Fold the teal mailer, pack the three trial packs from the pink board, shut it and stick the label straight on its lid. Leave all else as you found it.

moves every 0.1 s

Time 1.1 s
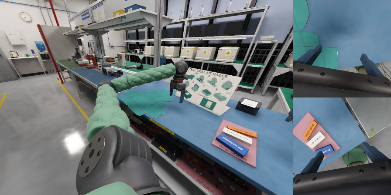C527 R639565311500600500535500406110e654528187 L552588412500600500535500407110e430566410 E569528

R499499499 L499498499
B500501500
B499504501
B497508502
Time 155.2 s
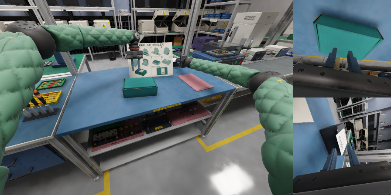C538 R581591521480523595495403522030e637559349 L481577426506591458599499512030e401515347 E492538

R493507523
R495502517501500500470
R498496508
R499496502
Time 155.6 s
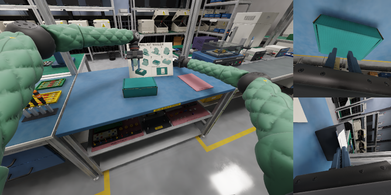C538 R580593528480521596495402521000e629562354 L481577426506591458599499512030e401515346 E492538

hold
hold
hold
R498490494499500500500
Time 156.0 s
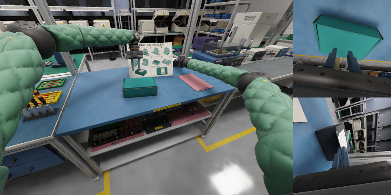C538 R580593528480521596495402521000e628562354 L481577426506591458599499512030e401515347 E492538

R499480489497500499500
R502470480495500499500
R505468472493501499500
R507470465492500498500
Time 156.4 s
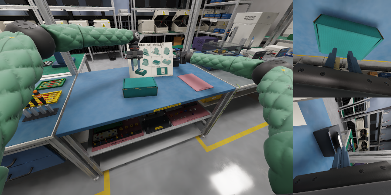C538 R581581519481528594494404528000e635547350 L481577426506591458599499512030e401515347 E492538

R507472460491500498500
R509477453490500498500
R509482446489500498500
R508484442488500497500e524472471
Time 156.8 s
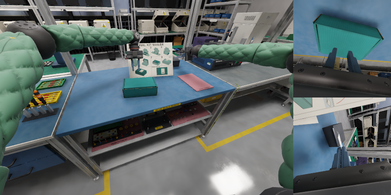C538 R586572499482541589492409540000e646528338 L481577426506591458599499512030e401515347 E492538

R503485440489500497500e525484471
R493488443490500498500
R483491446492500499500
R471494450494500499500
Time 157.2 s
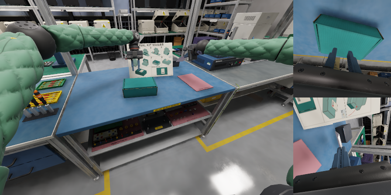C538 R582567477484552584490415551000e658522325 L481577426506591458599499512030e401515347 E492538

R461497452495501499500e501494497
R455498454496501499500e495492503
R452499454496501499500e493494506
R453500455497502499500e490494509
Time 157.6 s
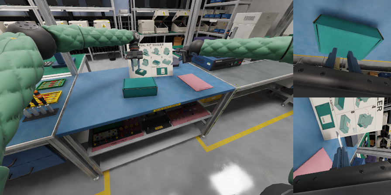C538 R564567457486557581490418556000e659520322 L481577426506591458599499512030e401515347 E492538

R453499455497502500500e488492511
R453499456497501500500e486492513
R453499455497501499500e483491515
R452499455497501499500e480489517
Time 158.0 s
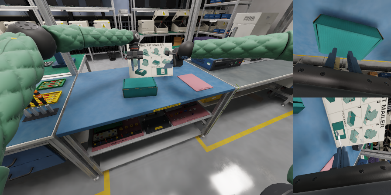C538 R544568439488560579491420559000e655516325 L481577426506591458599499512030e401515347 E492538

R454499456497501500500e477488518
R453499458497501500500
R454499461497502499500
R454500466e467488525
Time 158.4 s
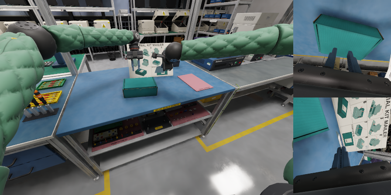C538 R525568422491563577492422563000e646510332 L481577426506591458599499512030e401515348 E492538

R453501472e464487525
R453502480499500500500e461490527
R453502486e458493528
R453502490e455495528
